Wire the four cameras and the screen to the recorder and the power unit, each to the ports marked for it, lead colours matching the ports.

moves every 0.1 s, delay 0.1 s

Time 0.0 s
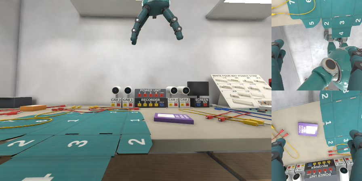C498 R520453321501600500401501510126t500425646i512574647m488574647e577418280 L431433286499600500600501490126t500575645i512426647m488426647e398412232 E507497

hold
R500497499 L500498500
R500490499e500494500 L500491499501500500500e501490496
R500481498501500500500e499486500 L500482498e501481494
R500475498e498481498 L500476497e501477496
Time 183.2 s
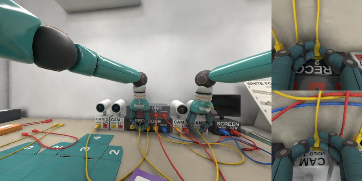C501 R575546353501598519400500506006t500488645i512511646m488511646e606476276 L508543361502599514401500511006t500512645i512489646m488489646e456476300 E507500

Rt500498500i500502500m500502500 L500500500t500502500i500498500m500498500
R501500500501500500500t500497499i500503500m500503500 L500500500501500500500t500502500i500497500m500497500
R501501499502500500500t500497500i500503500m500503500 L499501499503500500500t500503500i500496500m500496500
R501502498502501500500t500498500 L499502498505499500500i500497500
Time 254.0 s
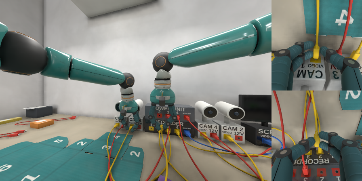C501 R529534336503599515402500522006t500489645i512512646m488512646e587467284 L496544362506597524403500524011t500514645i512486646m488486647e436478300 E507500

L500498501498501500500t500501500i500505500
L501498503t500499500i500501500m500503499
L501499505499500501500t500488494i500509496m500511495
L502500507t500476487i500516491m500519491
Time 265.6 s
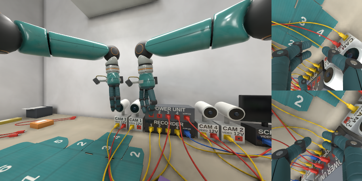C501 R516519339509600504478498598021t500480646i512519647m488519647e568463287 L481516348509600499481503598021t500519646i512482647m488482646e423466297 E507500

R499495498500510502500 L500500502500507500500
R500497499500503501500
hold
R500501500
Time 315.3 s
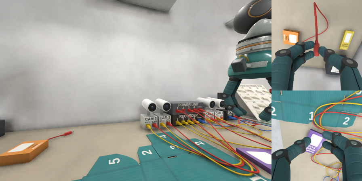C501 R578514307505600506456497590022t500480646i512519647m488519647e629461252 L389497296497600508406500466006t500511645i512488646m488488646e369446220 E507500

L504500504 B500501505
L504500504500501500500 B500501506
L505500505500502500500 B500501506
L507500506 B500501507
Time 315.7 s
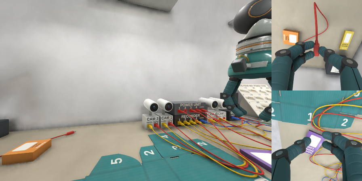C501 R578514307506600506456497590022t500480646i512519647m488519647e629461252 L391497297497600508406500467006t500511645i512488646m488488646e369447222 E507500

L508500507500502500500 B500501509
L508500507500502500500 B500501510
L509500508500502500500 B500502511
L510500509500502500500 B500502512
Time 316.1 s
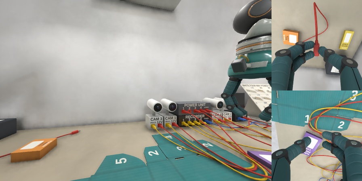C501 R578514307506600506456497590022t500480646i512519647m488519647e629461252 L394497300497600508405500470006t500511645i512488646m488488646e369447226 E507500

L511500509500503500500 B500502513
L512500509500503500500 B500502513
L513500510500503500500 B500502514
L513500510500503500500 B500502515
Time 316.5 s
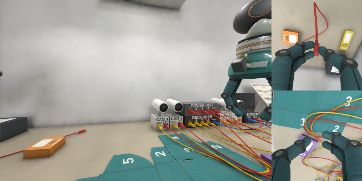C501 R578514307506600506456497590022t500480646i512519647m488519647e628461253 L399497305498600508403500474006t500511645i512488646m488488646e369449233 E507500

L514500511500503499500 B500502516
L516500511500503499500 B500502517
L517500511500504500500 B500503518
L517500512500504500500 B500503519
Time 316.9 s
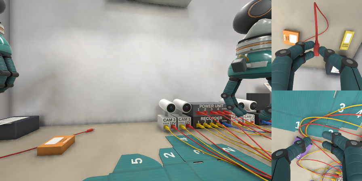C501 R578514307506600506456497590022t500480646i512519647m488519647e628461253 L406497309499600508402500479006t500511645i512488646m488488646e370451241 E507500

L517501512500504500500 B500503520
L519501512500504500500 B500503520
L520500512500504500500 B500503520
L520500512500504500500 B500503521
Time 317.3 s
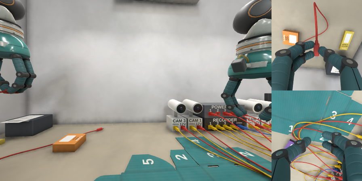C501 R578514307506600506456497590022t500480646i512519647m488519647e629461252 L413497314499600508401500484006t500511645i512488646m488488646e373453249 E507500

L521500512500504500500e510501520 B500503522
L521500512500504500500 B500503522
L522500512501505500500 B500503522
L523501511500505500500 B500503523
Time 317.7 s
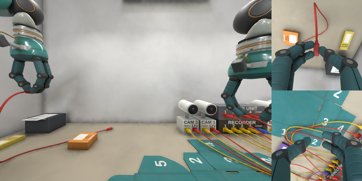C501 R578514307506600506456497590022t500480646i512519647m488519647e628462253 L423497321499600508400500492006t500511645i512488646m488488646e378455259 E507500

L524499511500504500500 B500503524
L524500511500504500500 B500503524
L525500511500505499500 B500504524
L525500510500505499500 B500504524
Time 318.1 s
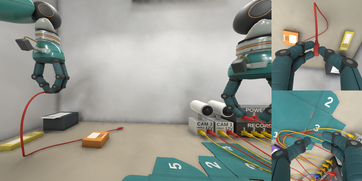C501 R578514307506600506456497590022t500480646i512519647m488519647e629461252 L432497325500600508400500498006t500511645i512488646m488488646e383456268 E507500

L524500510500505500500 B500503524
L525500510500505500500 B500503524
L527500509501505500500 B500504524
L526500508501505500500 B500504525
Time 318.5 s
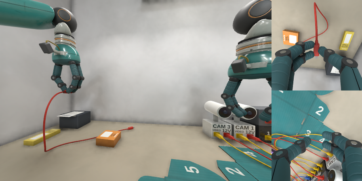C501 R578514307506600506456497590022t500480646i512519647m488519647e628461253 L445497330501600508400500506006t500511645i512488646m488488646e391458277 E507500

L525501508500505500500 B500504525
L526501508500505500500 B500503524
L527500507500505500500e521497514 B500503524
L527499506500505500500 B501503524
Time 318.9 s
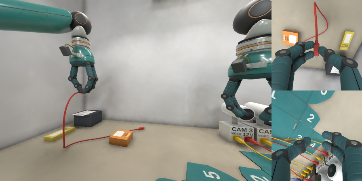C501 R578514307506600506456497590022t500480646i512519647m488519647e628461253 L457497334501600508401500514006t500511645i512488646m488488646e400458284 E507500

L526500506500505499500 B501504524
L525501506500504500500 B500504524
L525500505500504500500 B500503524
L525499503500505500500 B500503523
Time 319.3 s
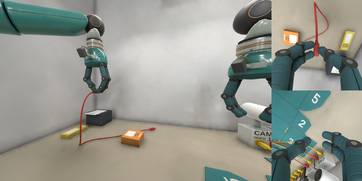C501 R578514307506600506456497590022t500480646i512519647m488519647e628461253 L468497337502600507402500521006t500511645i512488646m488488646e409458290 E507500

L526500503500505500500 B500503522
L525501503500504500500 B500503522
L524501503500504499500 B500503522
L523500503501505499500 B500503521
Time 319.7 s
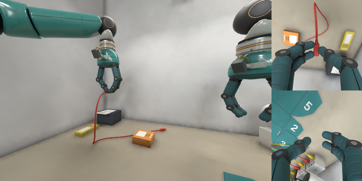C501 R578514307506600506456497590022t500480646i512519647m488519647e629461252 L478497338502600507404500527006t500511645i512488646m488488646e417459294 E507500

L523499502501504500500 B500503520
L523499501500504500500 B500503520
L522500501500504500500 B500503520
L520501501500504500500 B500503519
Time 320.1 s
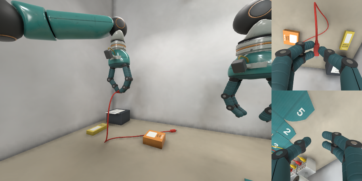C501 R578514307506600506456497590022t500480646i512519647m488519647e628461253 L490497339503600507406500534006t500511645i512488646m488488646e427459296 E507500

L520500500500503500500t500482491m500517493e517496502 B500503518
L519500500500503500500 B500502517
L518500500500504500500 B500502516
L518500500500503500500 B500502515
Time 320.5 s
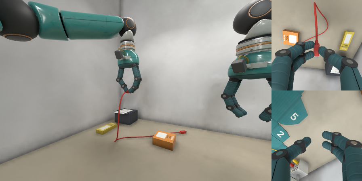C501 R578514307506600506456497590022t500480646i512519647m488519647e629461252 L497497340503600507408500538006t500511645i512488646m488488646e434458298 E507500

L516499500500503500500 B500502515
L515500499500503500500 B500502514
L514501499500502499500 B500502513
L513500499500502499500 B500502512
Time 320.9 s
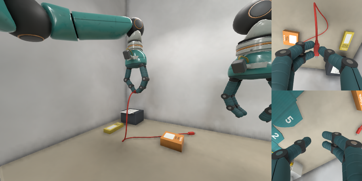C501 R578514307506600506456497590022t500480646i512519647m488519647e628462253 L506497339503600507410500543006t500511645i512488646m488489646e441458298 E507500

L512500499500502500500 B500502511
L511500499500502500500 B500502510
L510500499500502500500 B500501509
L509499499500502500500 B500501508
